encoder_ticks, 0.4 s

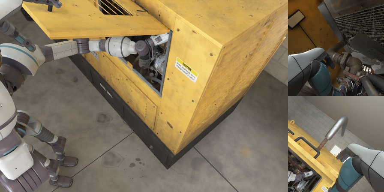R joints 127 28 -23 93 91 -95 20, 447 -79 1861, 40 46 -79, 40 69 60, 119, tips 21 -14 152, 30 130 154, 6 130 155. L joints 57 54 -33 81 -52 -39 61, 906 653 1290, 63 77 -10, -51 31 -80, 44, tips 33 -13 145, 22 -99 145, 8 -54 93. Torso joints 542. Camera 771 -579 2274, -2 57 -82, 100 9 4
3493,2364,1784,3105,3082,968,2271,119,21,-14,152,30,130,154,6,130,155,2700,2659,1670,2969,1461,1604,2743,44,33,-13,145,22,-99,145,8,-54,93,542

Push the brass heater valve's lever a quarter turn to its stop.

3496,2363,1784,3104,3082,968,2271,119,21,-14,152,30,130,154,6,130,155,2766,2714,1585,2995,1644,1642,2492,31,8,-22,141,22,-99,145,8,-54,93,544
